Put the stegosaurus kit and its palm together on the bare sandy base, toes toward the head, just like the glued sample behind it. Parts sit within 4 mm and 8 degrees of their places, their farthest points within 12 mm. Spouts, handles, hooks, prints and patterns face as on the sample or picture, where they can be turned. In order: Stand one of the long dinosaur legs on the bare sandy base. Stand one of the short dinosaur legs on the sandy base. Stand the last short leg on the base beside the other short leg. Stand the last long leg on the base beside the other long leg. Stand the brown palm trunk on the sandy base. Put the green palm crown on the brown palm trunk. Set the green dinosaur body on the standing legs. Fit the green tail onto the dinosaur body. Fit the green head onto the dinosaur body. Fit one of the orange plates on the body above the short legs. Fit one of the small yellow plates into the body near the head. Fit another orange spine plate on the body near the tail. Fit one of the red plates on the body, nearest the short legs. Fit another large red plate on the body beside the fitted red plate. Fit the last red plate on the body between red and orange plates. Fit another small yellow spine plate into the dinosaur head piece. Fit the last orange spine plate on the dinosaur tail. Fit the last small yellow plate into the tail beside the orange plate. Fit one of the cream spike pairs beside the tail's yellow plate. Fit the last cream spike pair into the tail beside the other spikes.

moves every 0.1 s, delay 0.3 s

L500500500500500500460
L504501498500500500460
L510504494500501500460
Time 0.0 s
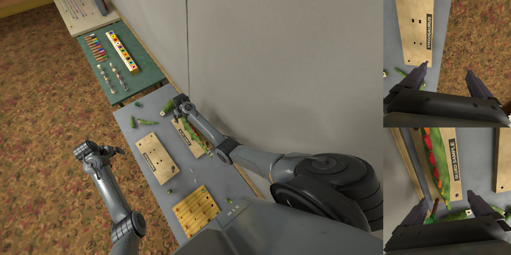C569 R485711346500600500416500445094e540646275 L387696276500600500416500445094e441648204

L520508486500502500500
L531512479500503500500
L539516474500503500460
L542517472500503500460
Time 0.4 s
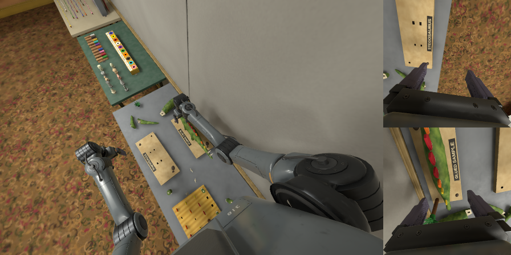C569 R485711346500600500416500445094e540646275 L390697274500600500416500446091e443649202

L542517472500504500470
L542517472500504500500
L542517472500503499500
L542516471500503499500
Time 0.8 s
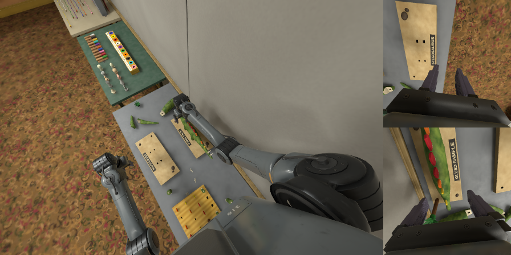C569 R485711346500600500416500445094e540646275 L407704263499600500413500450033e454655188

L542516472499504500500
L542517472499504500500
L542517472500504500500
L543517471500504499500
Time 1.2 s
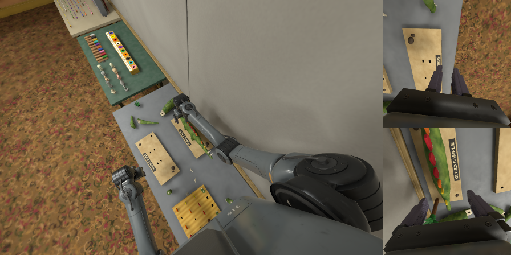C569 R485711346500600500416500445094e540646275 L426711250500600500411500455025e465656171

L542516472500504499500
L540516474500503500500
L534515477500502500500
L528513481500502500500
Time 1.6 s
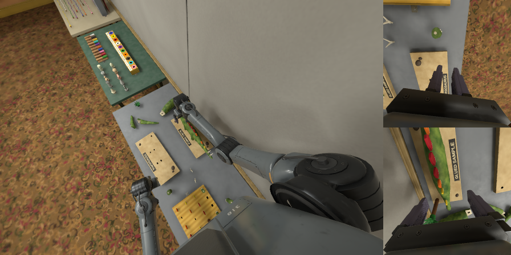C569 R485711346500600500416500445094e540646275 L445718237500600500408500461025e470653153

L521511487500502500500
L512510492
L506508496500501499500
L502506499
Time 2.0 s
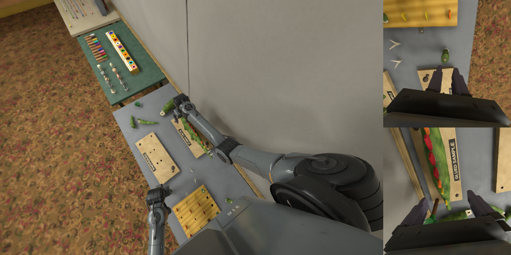C569 R485711346500600500416500445094e540646275 L459725227499600500407499464025e468649141

L500504500
hold
L500501500
hold
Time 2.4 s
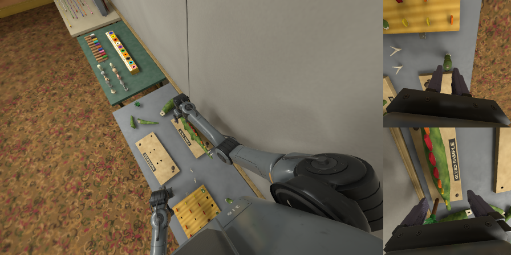C569 R485711346500600500416500445094e540646275 L461728226500600500406500465025e468648139

hold
hold
L500502500
L500504500500499500500
L500508499
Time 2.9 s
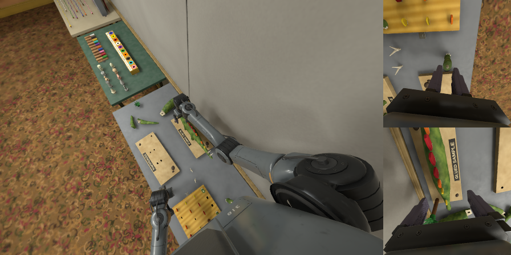C569 R485711346500600500416500445094e540646275 L461728226500600500406500465025e468648139

L500511499500498500500
L501510499
L501509500500498500500
L500506500
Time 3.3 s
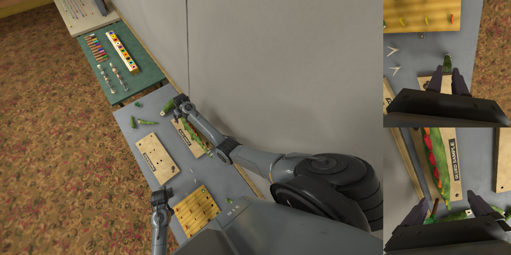C569 R485711346500600500416500445094e540646275 L461731225500600500407500464025e469648140

L500504500
hold
hold
L500500500500500501475
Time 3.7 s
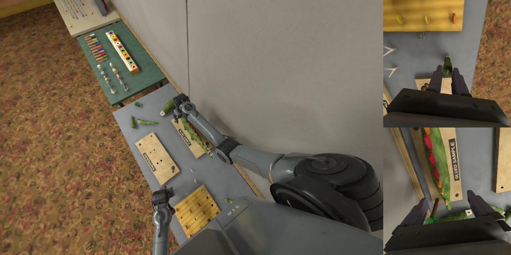C569 R485711346500600500416500445094e540646275 L462734225500600500408500462025e470649141

hold
L499500500500500500500
hold
hold
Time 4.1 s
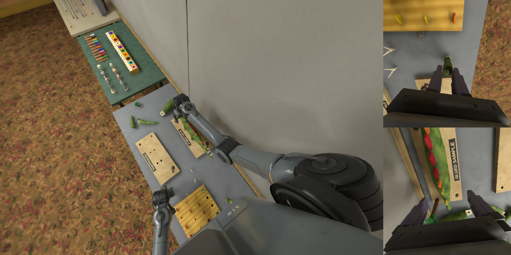C569 R485711346500600500416500445094e540646275 L462735225499600500408499462025e469649141

hold
hold
hold
hold
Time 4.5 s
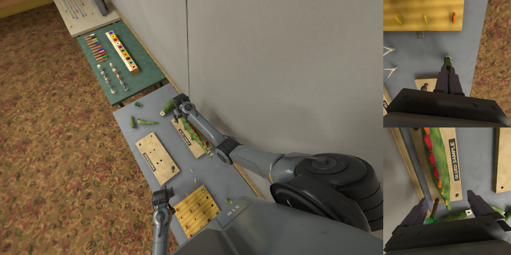C569 R485711346500600500416500445094e540646275 L461735225500600500408500462006e469649141

hold
L500497500
L500493500
L500487500
L500484501500502500500
L498484503500505500500
L496487505500508500500
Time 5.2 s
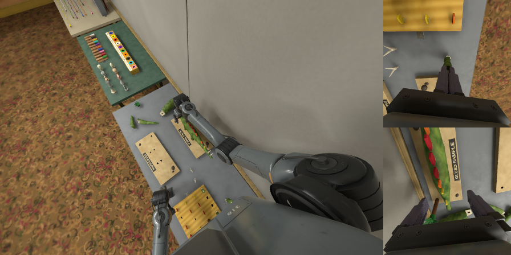C569 R485711346500600500416500445094e540646275 L461733225500600500408500462006e469649140

L495492508500513500500
L494496511500517500500
L494498512500518500500
L494498512500518500500
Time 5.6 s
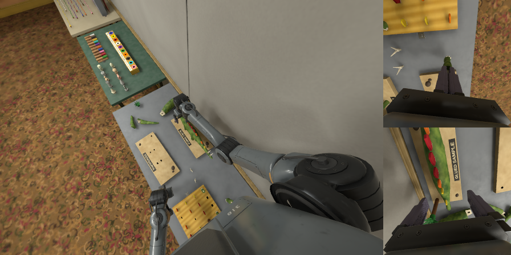C569 R485711346500600500416500445094e540646275 L460726227500600500404500471006e467648139

L493499511500519500500
L493499511500519499500
L494498512500519499500
L494498512501519500500
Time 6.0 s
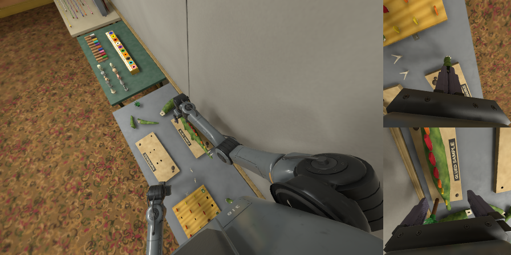C569 R485711346500600500416500445094e540646275 L458725232499600500400499499006e466650143

L493499512501519501500
L493499511500519500500
L494499512500519500500
L494499512500519500500
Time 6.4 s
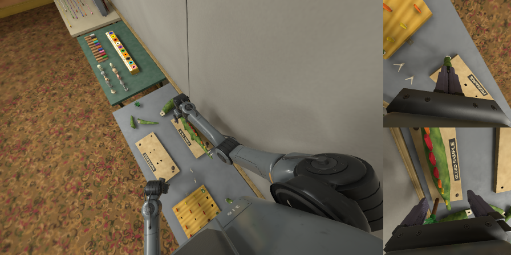C569 R485711346500600500416500445094e540646275 L455725237500600501404500528006e467652148

L493499511500519500500
L493499512500519500500
L493500512500519500500
L493499512500519500500
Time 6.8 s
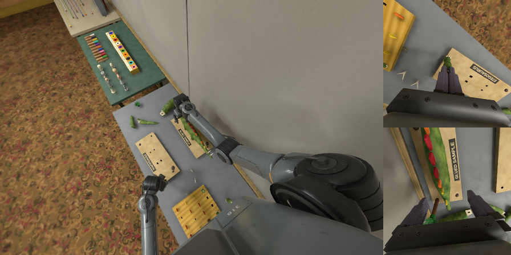C569 R485711346500600500416500445094e540646275 L452724242500600500416500555006e466654154

L494499511500519500500
L494499511500519500500
L493500512500519500500
L493500512500518500500
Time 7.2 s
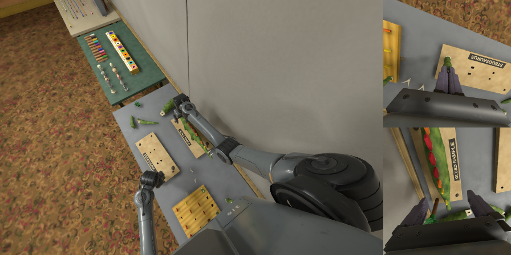C569 R485711346500600500416500445094e540646275 L449724248500600500436500577006e465655160

L493499512500518500500
L494499512500519500500
L493500512500519500500
L493500511500519500500
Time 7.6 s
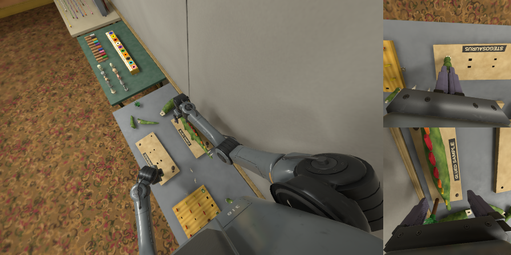C569 R485711346500600500416500445094e540646275 L446724253500600500461500592006e463656167

L493499511500519500500
L494499512500519500500
L494500512501519500500
L493500512501519500500
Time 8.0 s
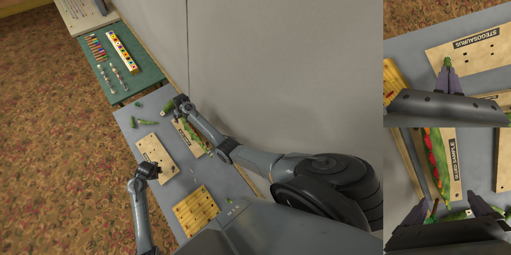C569 R485711346500600500416500445094e540646275 L443724258500600500490500599006e460656174

L493500511500519500500
L493499512500519500500
L494499512500519500500
L493499512500519500500
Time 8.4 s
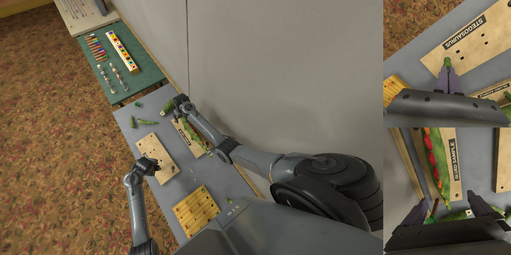C569 R485711346500600500416500445094e540646275 L440724263500600501519499598006e455656180

L493500511500518500500
L494500511500517500500
L495501509500515500500
L496502507500512500500e492497507
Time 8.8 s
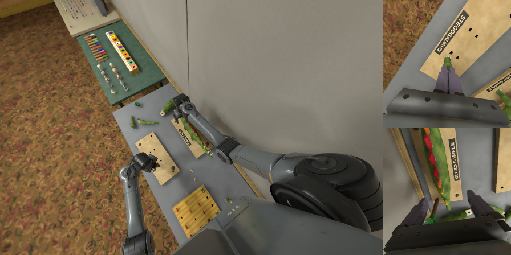C569 R485711346500600500416500445094e540646275 L438724269500600501547499588006e450654187

L497504505500508500500
L499505503500505500500
L499505501
L499505500
